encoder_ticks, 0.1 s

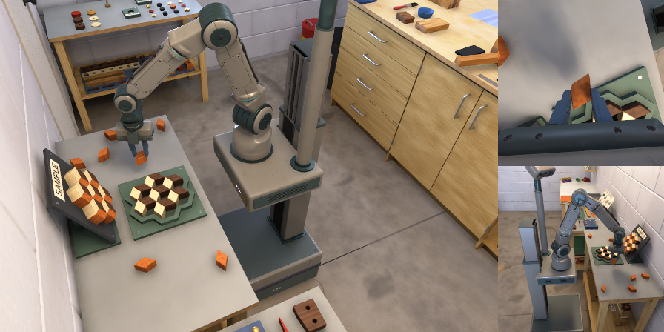R joints -24 16 -36 121 13 47 -87, 457 -52 93, 0 0 -100, -92 38 0, 30. Torso joints 481. Base. Camera 532 963 993, -31 -64 -71, -91 42 2
1772,2227,1639,3425,2191,2580,1058,30,481,0,0,2048

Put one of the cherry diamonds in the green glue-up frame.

1694,2201,1651,3455,2169,2568,1193,22,481,0,0,2048
